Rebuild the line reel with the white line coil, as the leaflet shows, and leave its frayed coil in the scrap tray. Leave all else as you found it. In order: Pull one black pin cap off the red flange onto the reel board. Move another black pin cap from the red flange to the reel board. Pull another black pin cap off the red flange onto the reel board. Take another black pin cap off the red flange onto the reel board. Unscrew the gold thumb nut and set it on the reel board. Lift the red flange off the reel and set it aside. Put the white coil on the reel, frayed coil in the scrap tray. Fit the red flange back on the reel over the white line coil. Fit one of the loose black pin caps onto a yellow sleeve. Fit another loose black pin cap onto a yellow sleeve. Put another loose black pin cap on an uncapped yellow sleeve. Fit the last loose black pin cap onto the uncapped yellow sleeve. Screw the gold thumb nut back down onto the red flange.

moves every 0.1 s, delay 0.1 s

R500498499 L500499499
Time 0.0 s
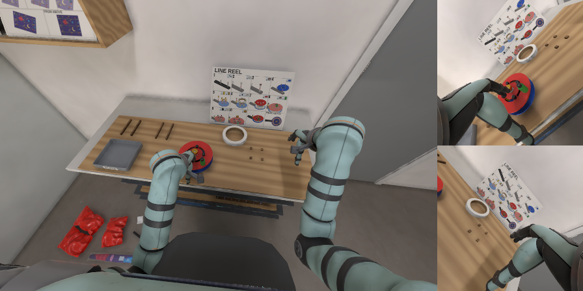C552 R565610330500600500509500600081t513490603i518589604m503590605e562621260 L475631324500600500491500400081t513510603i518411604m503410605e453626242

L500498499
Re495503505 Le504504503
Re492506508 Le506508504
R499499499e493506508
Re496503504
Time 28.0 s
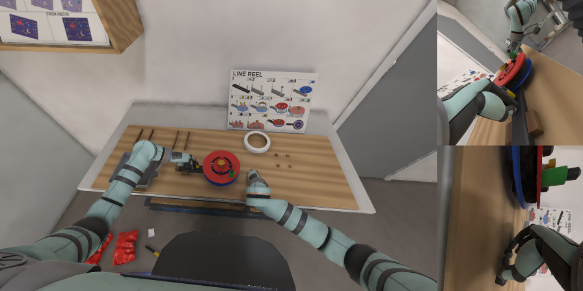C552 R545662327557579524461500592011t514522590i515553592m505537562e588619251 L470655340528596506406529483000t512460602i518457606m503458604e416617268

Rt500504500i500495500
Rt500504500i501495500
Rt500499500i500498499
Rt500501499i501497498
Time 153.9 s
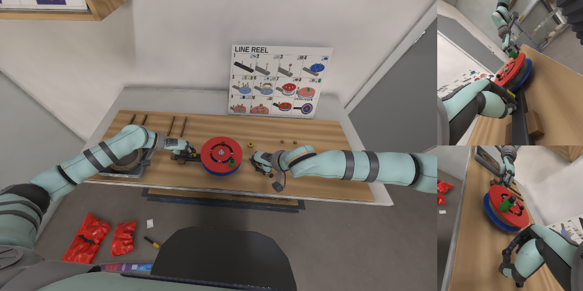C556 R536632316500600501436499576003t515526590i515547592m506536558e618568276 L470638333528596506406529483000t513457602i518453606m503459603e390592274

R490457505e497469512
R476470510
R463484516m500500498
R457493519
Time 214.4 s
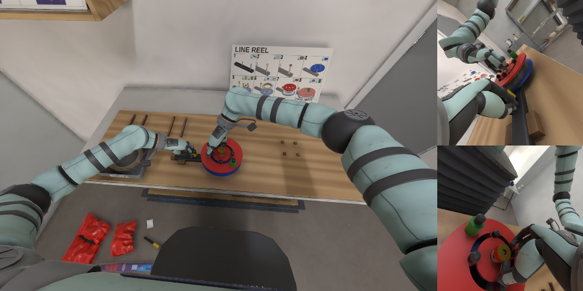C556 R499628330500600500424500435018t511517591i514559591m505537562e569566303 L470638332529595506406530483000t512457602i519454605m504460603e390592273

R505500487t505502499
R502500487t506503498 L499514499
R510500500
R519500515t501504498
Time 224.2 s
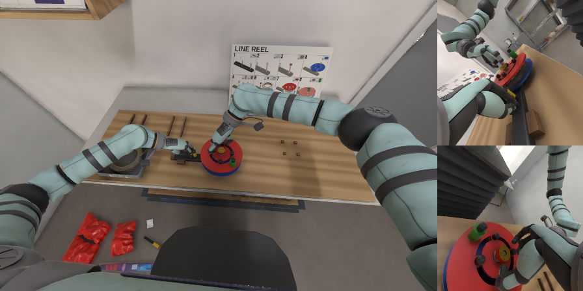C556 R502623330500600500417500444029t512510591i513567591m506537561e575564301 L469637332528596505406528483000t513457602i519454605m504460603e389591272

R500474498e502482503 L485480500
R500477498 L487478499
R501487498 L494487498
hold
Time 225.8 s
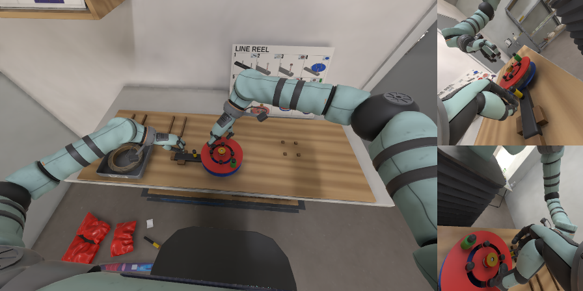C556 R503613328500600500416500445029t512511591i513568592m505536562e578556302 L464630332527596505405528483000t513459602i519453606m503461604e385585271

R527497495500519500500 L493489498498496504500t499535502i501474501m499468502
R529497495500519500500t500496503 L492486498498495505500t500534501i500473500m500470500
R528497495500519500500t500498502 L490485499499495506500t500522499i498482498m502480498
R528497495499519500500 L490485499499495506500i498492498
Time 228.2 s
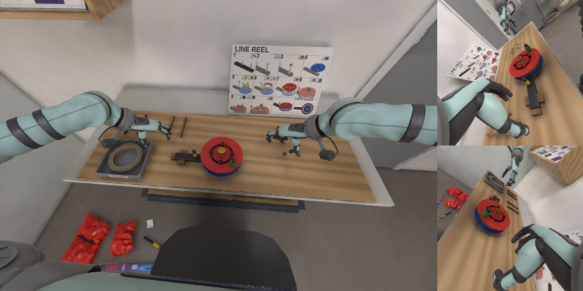C556 R550609322500600500418500557041t513503598i512576598m505536562e624538268 L448612331500600500410500457060t513497605i518424606m503424605e375561271

hold
hold
hold
hold
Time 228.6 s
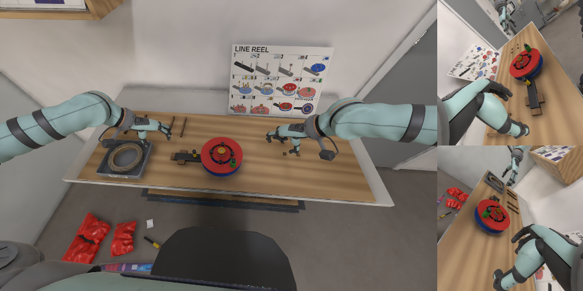C556 R550609322500600500418500557041t513503598i512576598m505536562e624538268 L448612331500600500410500457060t513497605i518424606m503424605e375561271

done
